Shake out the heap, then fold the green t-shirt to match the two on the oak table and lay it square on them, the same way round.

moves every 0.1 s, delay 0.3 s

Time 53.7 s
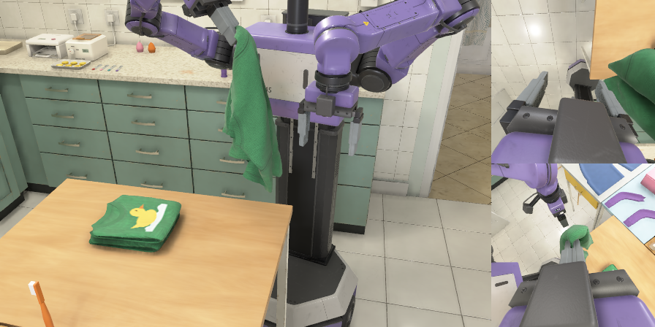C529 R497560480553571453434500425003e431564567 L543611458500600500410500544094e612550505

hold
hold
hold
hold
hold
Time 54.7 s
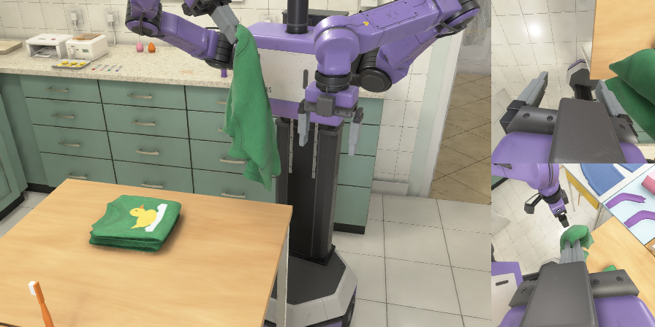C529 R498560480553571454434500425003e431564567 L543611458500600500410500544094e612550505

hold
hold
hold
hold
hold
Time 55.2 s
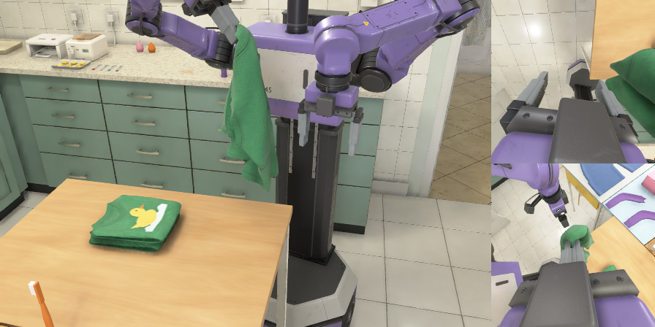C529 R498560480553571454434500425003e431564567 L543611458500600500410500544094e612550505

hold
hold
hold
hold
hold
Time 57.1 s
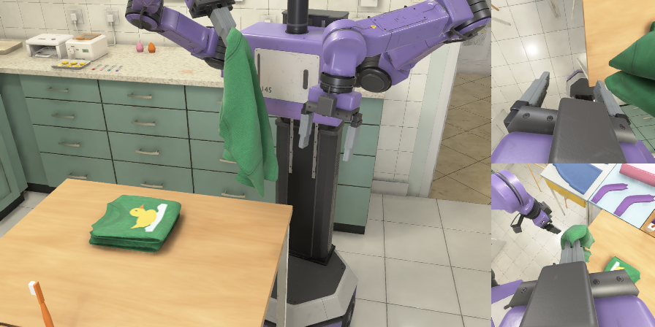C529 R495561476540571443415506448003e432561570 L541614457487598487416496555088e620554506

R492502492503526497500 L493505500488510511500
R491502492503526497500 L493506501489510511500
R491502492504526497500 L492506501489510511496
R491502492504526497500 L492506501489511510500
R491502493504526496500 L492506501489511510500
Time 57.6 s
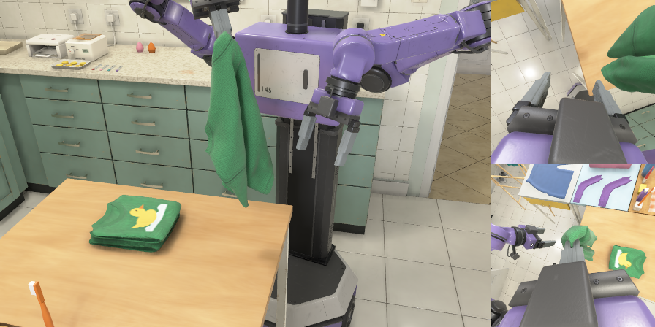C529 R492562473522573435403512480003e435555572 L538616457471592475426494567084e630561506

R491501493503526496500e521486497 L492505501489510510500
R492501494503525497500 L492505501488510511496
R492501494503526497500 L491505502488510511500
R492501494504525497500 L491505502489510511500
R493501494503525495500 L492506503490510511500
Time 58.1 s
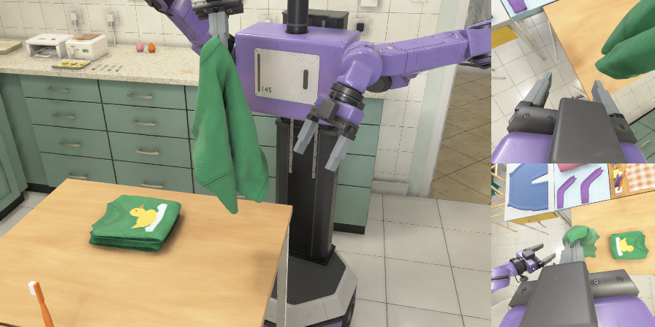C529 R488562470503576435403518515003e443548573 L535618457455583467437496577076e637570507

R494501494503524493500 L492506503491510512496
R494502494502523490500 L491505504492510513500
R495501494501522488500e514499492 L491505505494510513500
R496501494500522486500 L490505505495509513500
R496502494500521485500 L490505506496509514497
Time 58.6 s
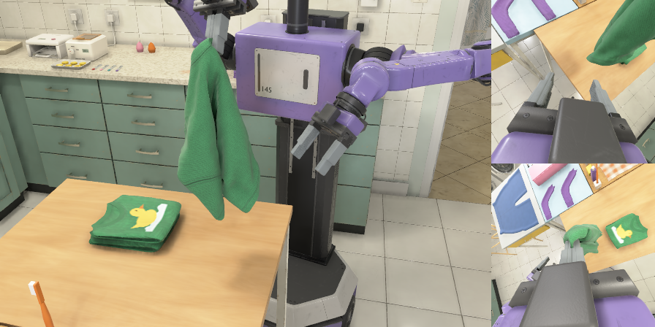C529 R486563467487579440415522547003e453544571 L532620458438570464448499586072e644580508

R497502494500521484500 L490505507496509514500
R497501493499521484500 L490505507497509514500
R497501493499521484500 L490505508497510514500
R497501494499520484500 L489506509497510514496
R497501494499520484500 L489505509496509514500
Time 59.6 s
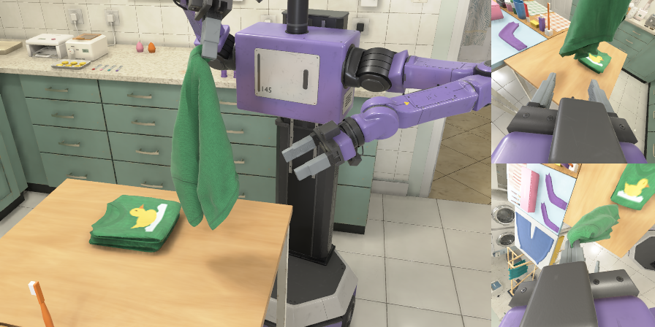C529 R483564462490585448467547582003e461543566 L524625464410538477473494596065e649595511

R498500494499520484500 L489506511496509514500
R498500494499520484500 L489505512496509514496
R498500494500521484500 L489505512496509515500
R498500494500521484500 L489504512496508515500
R498500494500519485500 L489504511496508514500
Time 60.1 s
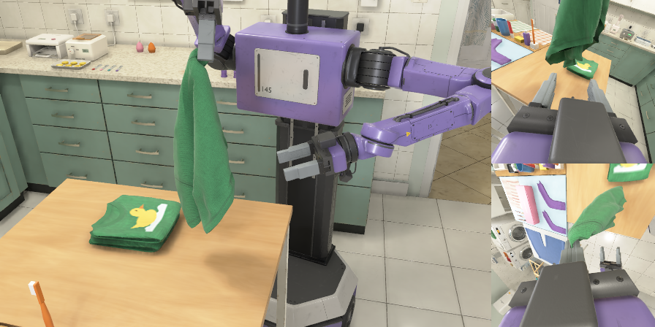C529 R482565460494586450502550586003e462545564 L519627468403520488487495599058e648599509

R498500495499517487500 L491503510497507513500
R498500496499514489500 L492503508497506510500
R499500497500510492500 L494502506498504508497
R499500499500506495500 L497501504499502505497
R500500499
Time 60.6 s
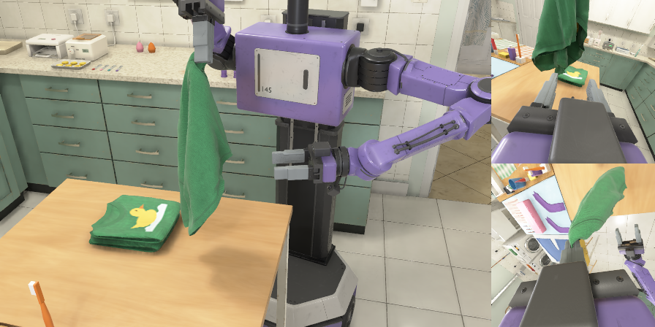C529 R481565458498587451531547582003e464546561 L515629472400504498498498600058e645605505

L500500501
R500499501500501499500
hold
hold
hold
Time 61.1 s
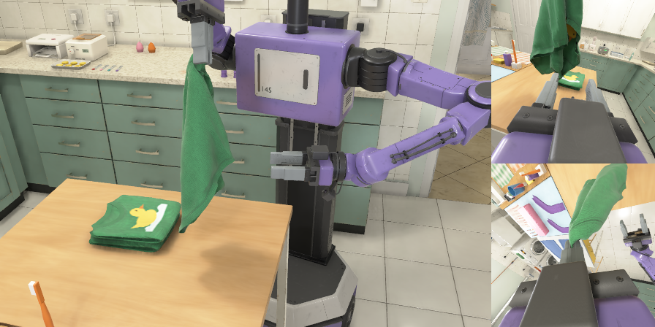C529 R481565457500587451542545579003e465546561 L514629473400496501501500600055e643606503

hold
hold
hold
hold
hold
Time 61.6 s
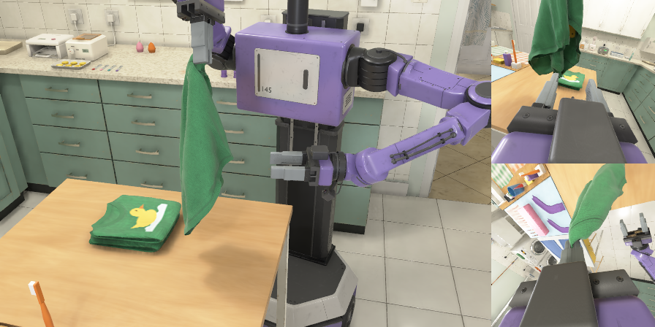C529 R481565457501587451543544579003e465546561 L514629473400496501501500600055e643606503

hold
hold
hold
hold
L499500500
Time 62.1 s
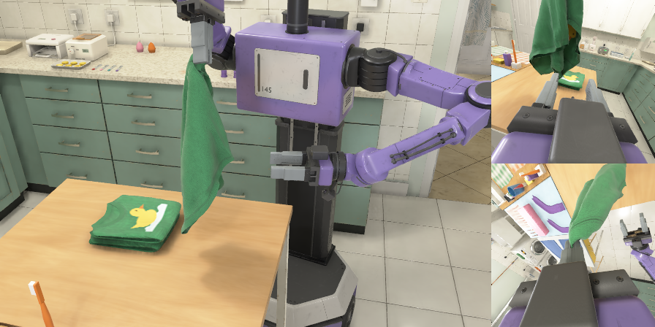C529 R481565457501587451543544579003e465546561 L514629473400496501501500600055e643606503

L494501502500500501500
L487502503500499503500
L477503506500499506500
L468504507500498508497
L462505509500497510500
L461505509500496510500
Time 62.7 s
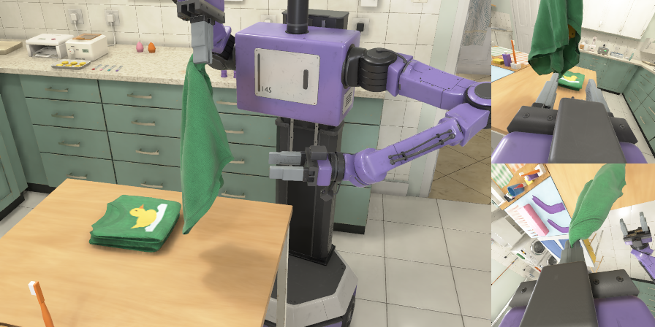C529 R481565457501587451543544579003e465546561 L513630474400495501501500600055e642607502

L466505508500496509500
L474503506500497507500
L484502504500498505500
hold
hold
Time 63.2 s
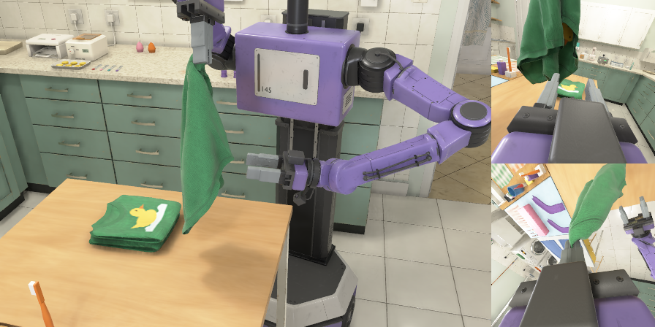C529 R481565457501587451543544579003e465546561 L499631477401484498498500600052e632617496

hold
hold
hold
hold
hold
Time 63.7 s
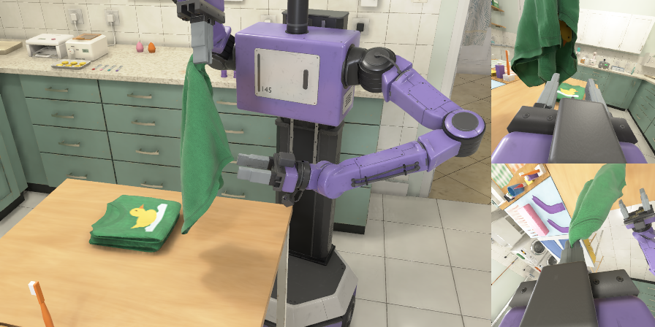C529 R481565457501587451543544579003e465546561 L495632478402479496496500600052e629621495

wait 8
L495500501501500500500
L489499502503499500500
L481499503505499501500
L473499503507498501500e480523498
L465499504509498502500e473542505
L460498503510497502500e467559515
L458498500511497502500e461565522
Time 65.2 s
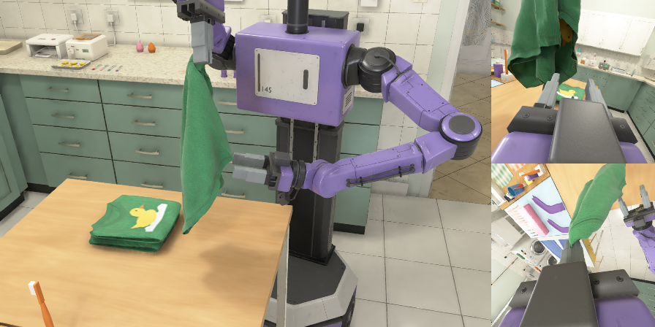C529 R481565457501587451543544579003e465546561 L492632478402479495496497600052e627623494

L458497497511496501500e457560524
L461498494510496501500e457548521
L465498494508497501500e460536517
L471498494506497501500e466525513
L478498495e474516509
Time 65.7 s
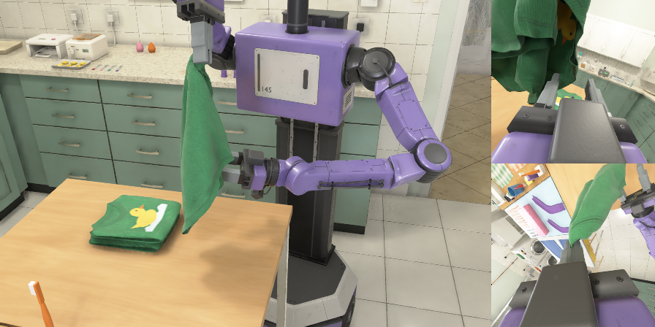C529 R481565457501587451543544579003e465546561 L476631479403477489493484598052e614642498

L486498497503499500500
hold
hold
hold
hold
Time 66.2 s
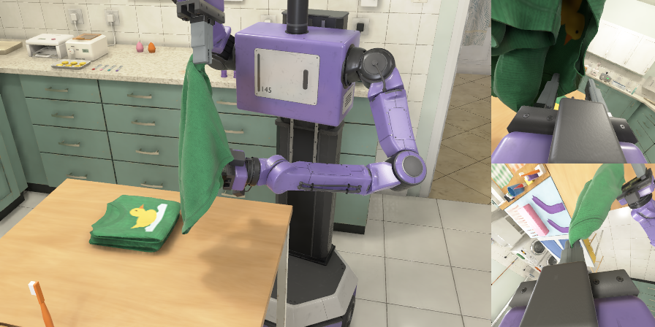C529 R481565457501587451543544579003e465546561 L466630477404477485490477597052e601652502

hold
hold
hold
hold
hold
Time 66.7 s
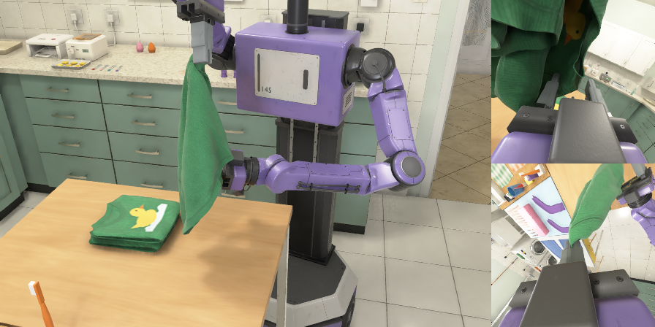C529 R481565457501587451543544579003e465546561 L466630477404478485491476597052e600652502

L499500500499498500500
L499500500499495500500
L498500499499492501500
L498499498500489501500
L498499497500486501500
L498500496500483501500
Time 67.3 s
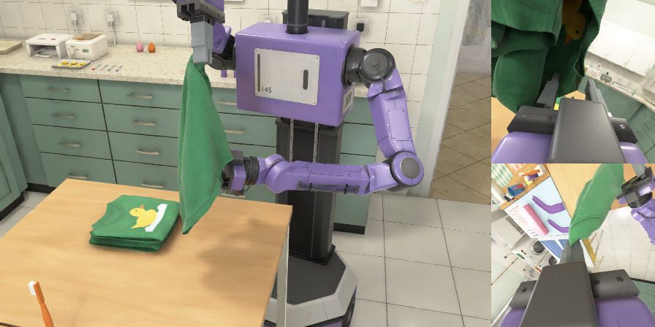C529 R481565457501587451543544579003e465546561 L466630477404478484489477597052e599654504

L499500495500481501500
L499501494500481501500
L499501494500480501500e464515559
L499501495500481501500e468508549
L499500496500482501500e472504541
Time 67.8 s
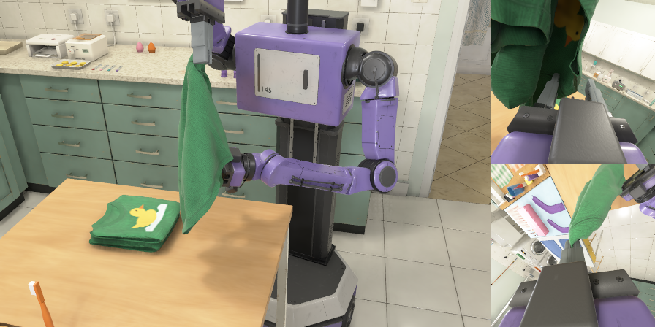C529 R481565457501587451543544579003e465547561 L464630476408476470475477594052e589667524

L499499497500484501500e476501534
L500498498499487501500e481499526
L500498498499490501500
Le491499512
hold
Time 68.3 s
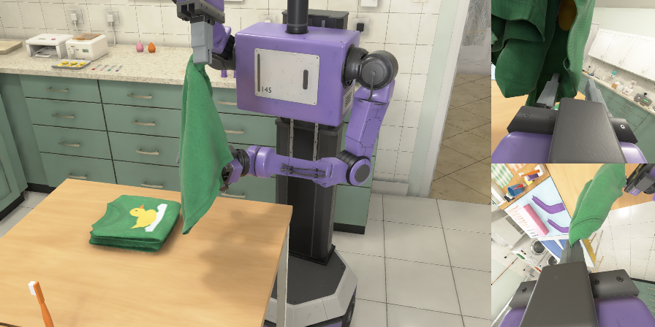C529 R481565457501587451543544579003e465547561 L464630474418475448453476585052e577671543

hold
L500500500500499500500
hold
hold
hold
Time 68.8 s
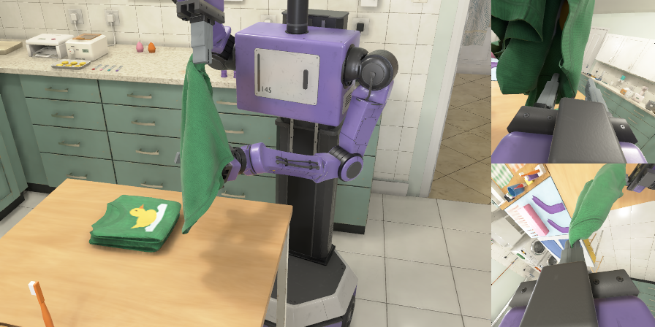C529 R481565457501587451543544579003e465546561 L464629473425474440444476580052e573671548

L500500501500500500460
L500500500500500500460
L500500501500500500460
L500500500500500500477
hold
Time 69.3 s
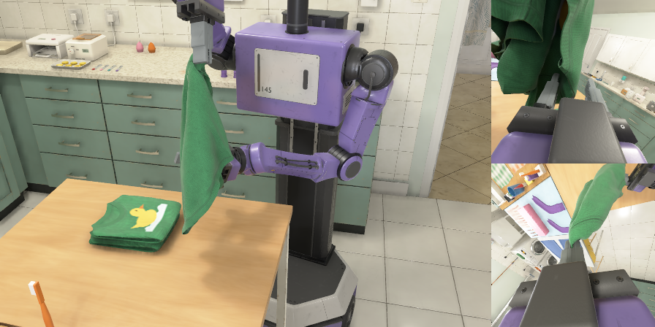C529 R481565457501587451543544579003e465546561 L464629473425474439444477579052e573671549

hold
hold
hold
hold
hold
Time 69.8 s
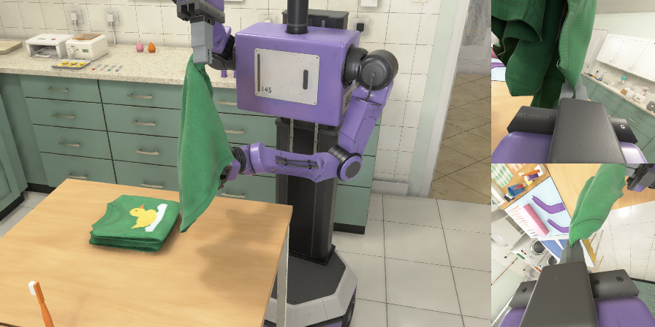C529 R481565457501587451543544579003e465546561 L464629474425474439444477579007e573671549

hold
hold
hold
hold
hold
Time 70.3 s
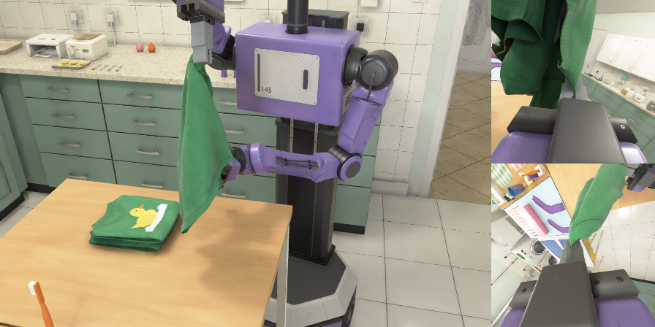C529 R481565457501587451543544579003e465546561 L464629473425474439444477579007e572671549

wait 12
Le504500492
Le509501483
Le514500474
Le517499466
Le520496459
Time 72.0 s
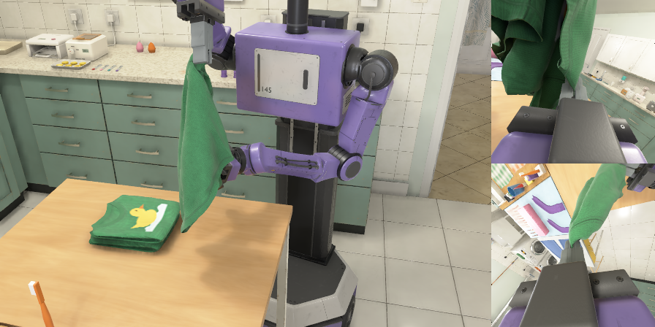C529 R481565457501587451543544579003e465546561 L464629473425474439444476579007e573671549

Le522493452
L500499500e522488446
Le522482442
L500500500e520476440
Le518470440
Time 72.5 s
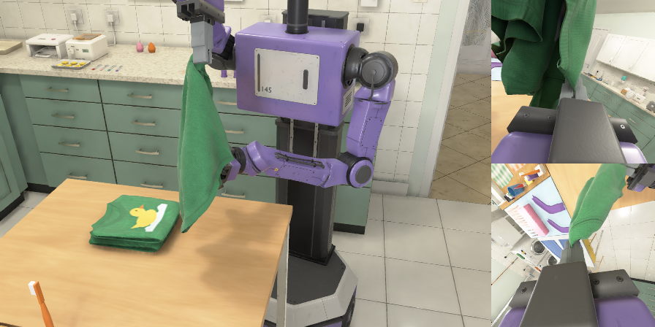C529 R481565457501587451543544579003e465546561 L464629474425474439444476579007e579670536

Le514465441
Le511460443
Le507457447
Le504453451
Le500451455
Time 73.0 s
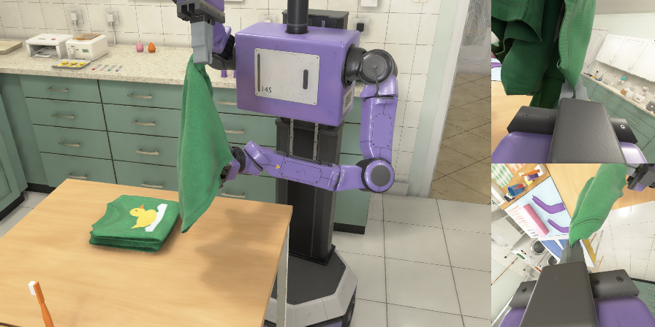C529 R481565457501587451543544579003e465546561 L464629474425474439444476579007e587662514

L501500499500500499500e496448459
Le493446464
Le490444468
Le486442473
Le484440477
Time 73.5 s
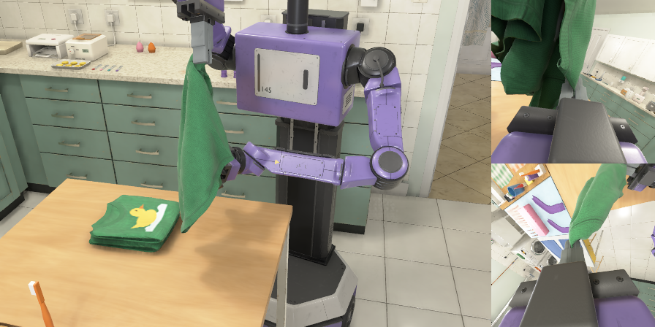C529 R481565457501587451543544579003e465547561 L464629474425473439444476579007e588644495

Le479438482
Le477438487
L500499499e476439492
R497500500 L501495500500501498500e483450496
R494501501 L502489502501502497500e496463497
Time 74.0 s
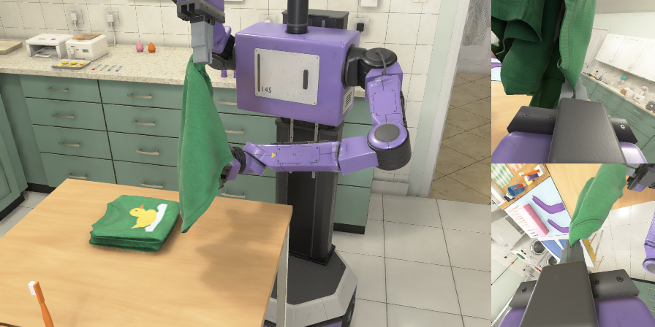C529 R481565457501587451543544579003e465546561 L464629474425474440444477580007e583622484

R490502501 L504482504502505494500e511470496
R486503502 L506475508502507492500
R482503503 L508467509502510489500
R479504504e484501506 L509462511502512488500
R478504505e483502506 L510460512503513487500
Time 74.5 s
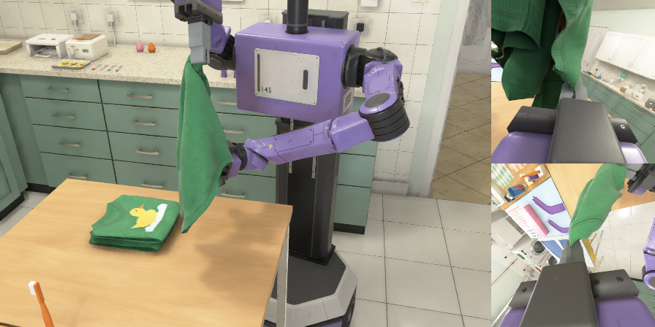C529 R479565457501587451543544579003e464547561 L464627474423476441445478581007e578603481

R478504505 L512460512503513486500
R479505506 L513461511503513486500
R479505506 L514462510503514486500
R481505508500499501500 L514463508502514486500
R481505508501499501500 L514464507502514486500
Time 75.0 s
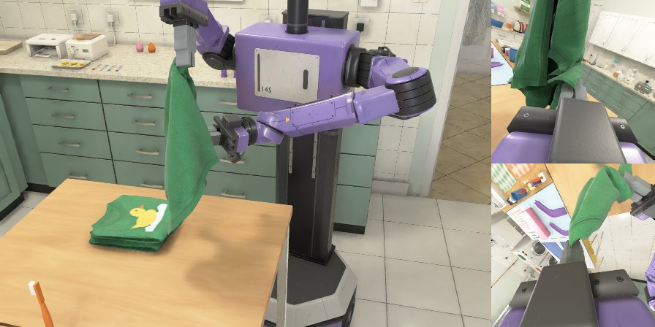C529 R472567458501587451543544579003e458547563 L468613478413491452454483587007e591588481

R482505509501497502500 L514466506500514486500
R482505510502495503500 L515466506499514486500
R483505510502494504500 L516467505499514487500
R484505511503493504500 L518467504498514487500
R484505511503493504500 L519468503498514487500
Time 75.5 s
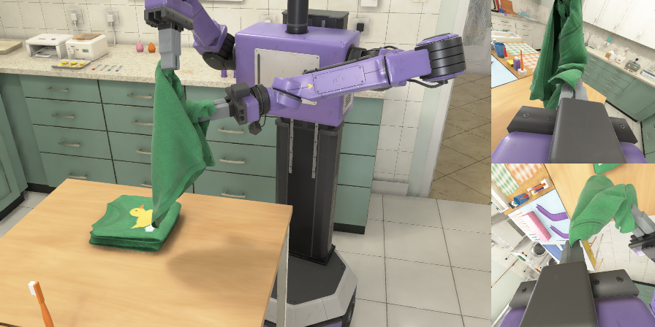C529 R464569461500587451541544580003e453546567 L473599481406510469468488594007e605571488

R485505511503493504500 L520468502498514487500
R485506512502494504500e486503508 L522469501498514487500
R486506512502493504500 L523469500498514487500
R487506513502493504500 L524471498497514486500e499468540
R487505513503493504500 L525472497497514486500e497475533
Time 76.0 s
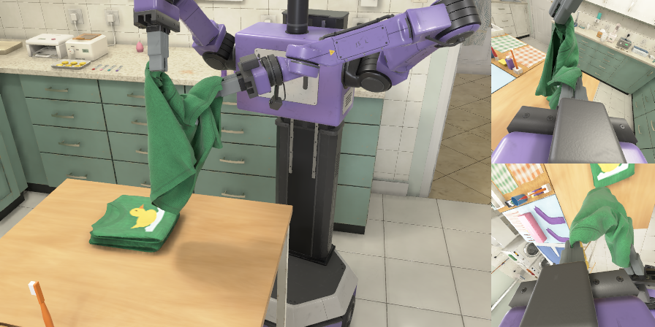C529 R458571464500589454533544584003e448547570 L479588482404525485483494598007e613553503

R488505513503493504500 L526474496497514486500
R489505513503493504500 L526475496497514486500
R490505513503494504500 L526478495497513487500e500498503
R491505512502495504500 L524481495498512488500e501504495
R493504510502496503500 L520485495498509491500e502507491
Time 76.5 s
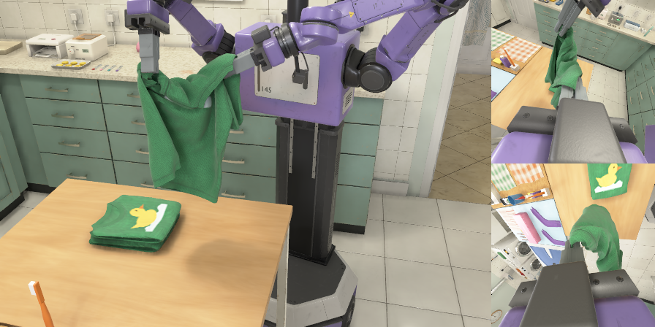C529 R453573469499590456522543588003e443548573 L488577482409541501501498600007e613542517

R495503507501496502500 L515490495499507493500e501506491
R497502505 L509494497e500504494
Le500502496
L502499500
hold
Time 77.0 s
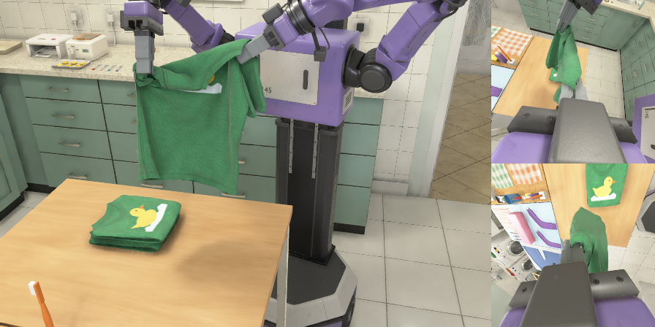C529 R449575474498591459513541590003e440548577 L498568480418556514517500599007e614542517

hold
hold
hold
hold
hold
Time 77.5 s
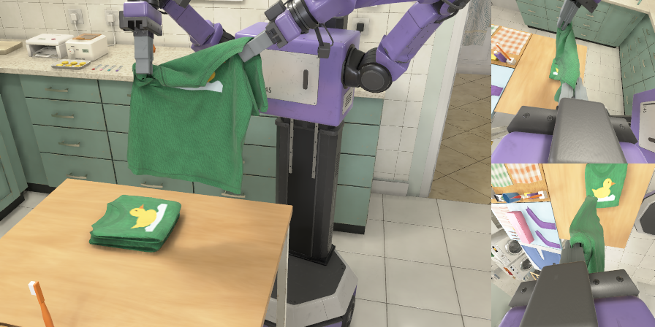C529 R449575475498591459512541590003e439548577 L499568479419557515519500598007e614542516

hold
hold
hold
hold
hold
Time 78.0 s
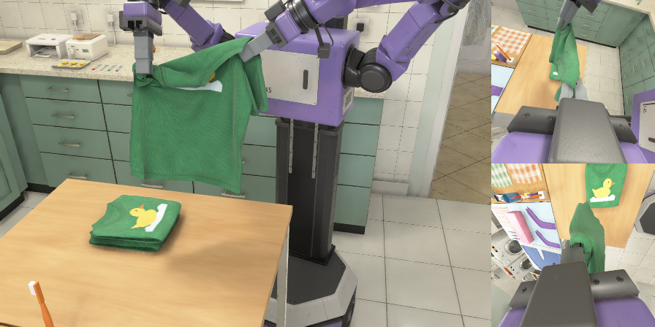C529 R449575474498591459512541590003e439548577 L499568479419557515519500598007e614542516

hold
hold
hold
hold
hold
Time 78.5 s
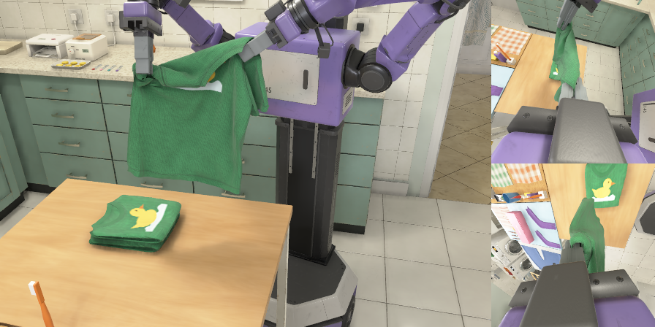C529 R449575474498591459512541590003e439548577 L499568479419557515519500598007e614542516

hold
hold
hold
hold
hold
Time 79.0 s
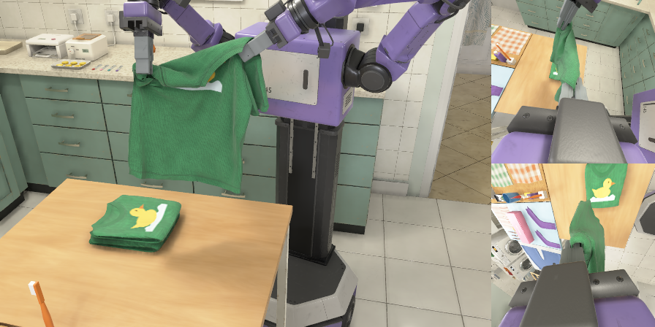C529 R449575474498591459512541590003e440548577 L499568479419557515519500598007e614542516

hold
hold
hold
hold
hold
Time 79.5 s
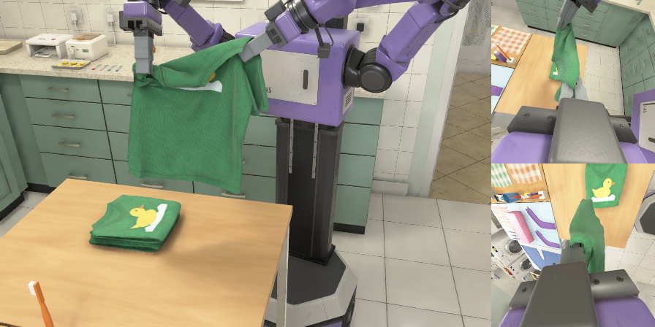C529 R449575474498591459512541590003e440548577 L499568479419557515519500598007e614542516

R504505501501498502500 L500499500
R509512501501495503500 L500498500e501503496
R516521502502490505500 L501496499e501504494
R521529503502486506500 L501495499e502505493
R524534504503483507500 L502494498e502505494
R525537505503480508500 L502494498e502505494
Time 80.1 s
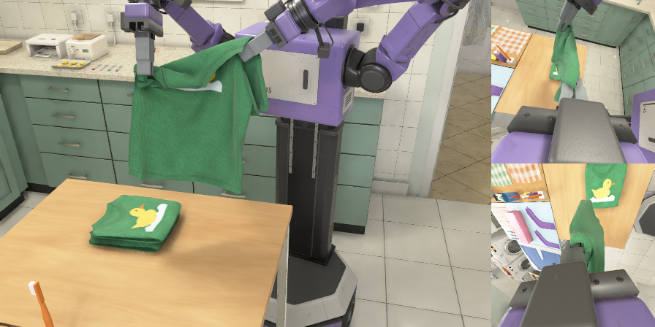C529 R450577475498591459510541591003e440548577 L499568479419557515519500598007e614542516

R522534505503478509500 L502494498e502505494
R517529506503477510516 L502494498e502505494
R510522506502477511500 L502495499e501503496
R504515506500478511539 L502496499e500502497
R498510506499478511500 L502496499
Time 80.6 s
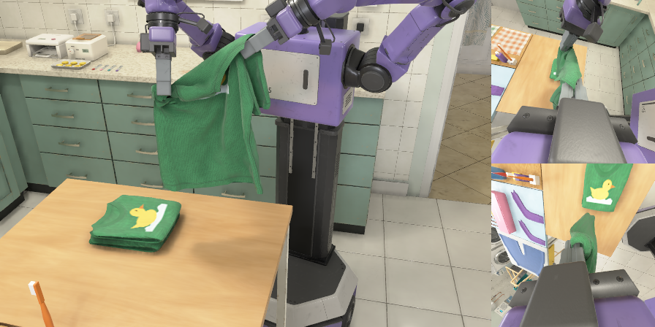C529 R458589476498592462486538592003e437550577 L499566479419557515519500598007e615544514

R494507506498478511518 L501496499
R492505506497478511500 L501497499
R491505506496478512500e484510511
R490504507495479512500e483511513
R490504507494480513500e482512515 L500499500
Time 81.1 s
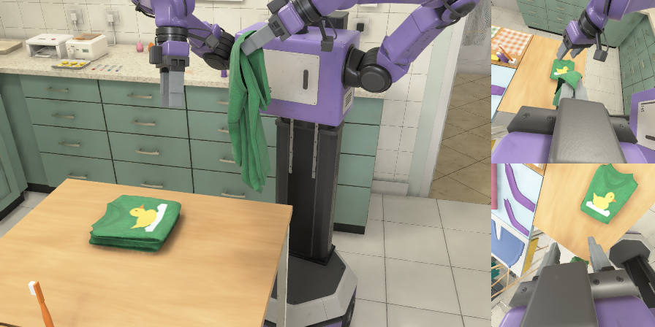C529 R460595478496592461457533584056e434552578 L500564478419557515519500598007e615545513

R489503508493480513500 L500499500
R489503508493480513500
R488502509492480513500 L500499500
R488502509492480512500
R488503509492480512500
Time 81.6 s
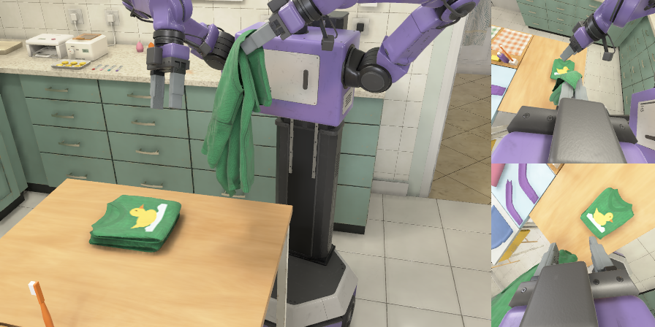C529 R456597481493588453428528563060e427556583 L500563478419557515519500598007e615545513

R488503509493480512500 L500499500
R489503509493480513500
R489503510492480513500e483522521
R491503509492480513500e484523521
R492503509492480512500e485524521
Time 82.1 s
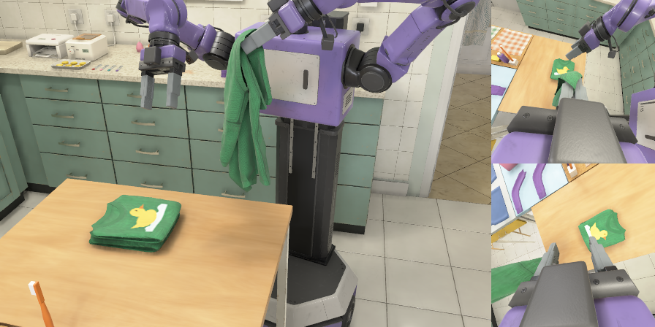C529 R451598484493581442410519538060e420562592 L500563478419557515519500598007e615545513

R493504508491481511500e486525522 L500500500
R495504507490481509500 L501499499
R497505507488481504500
R499505507487481500500
R500506507486481496500
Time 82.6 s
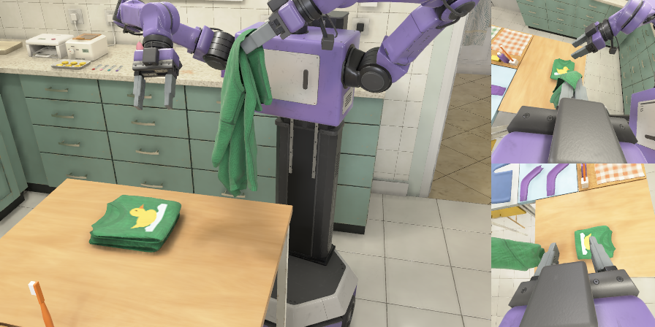C529 R448599487496574433401507513060e414571600 L500563478419557515519500598007e615545513

R500506507485481495497
R501506507484481494500
R501507508484481494500
R502508508484481494500
R502509509484481494500
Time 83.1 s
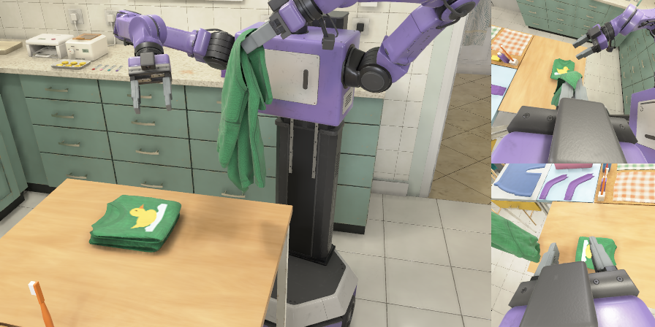C529 R447602490515561422401505484057e409582610 L500563477419557515519500598007e615545513

R502509509484481494500
R502510509484482494500 L500499499
R502510508484482494500
R503511508484482494500
R503510508485483495500
